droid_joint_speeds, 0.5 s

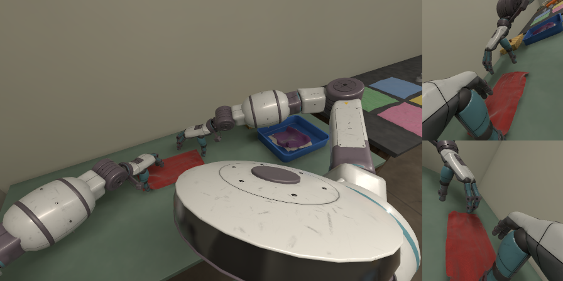R joints 147 59 -118 115 76 -28 26, 757 -154 99, 16 17 -97, 74 63 23, 104, tips 21 -4 153, 30 120 155, 6 120 154. L joints 138 53 -108 118 76 -31 20, 720 62 94, 16 -16 -97, -58 78 -22, 102, tips 21 3 154, 30 -119 155, 6 -119 155. Torso joints 280. Base. Camera 83 150 773, 64 -40 -65, -57 -82 -5

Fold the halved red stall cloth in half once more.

[-0.23, -0.24, 0.30, -0.50, 1.10, -0.35, -1.45, 0.12, 0.000, 0.000, 0.000, 0.000, 0.000, 0.000, 0.000, 0.000, 0.000, -0.10, -0.21, 0.17, -0.35, 1.08, -0.31, -1.37, 0.12, 0.000, 0.000, 0.000, 0.000, 0.000, 0.000, 0.000, 0.000, 0.000, -0.001, 0.000, 0.000, 0.000]
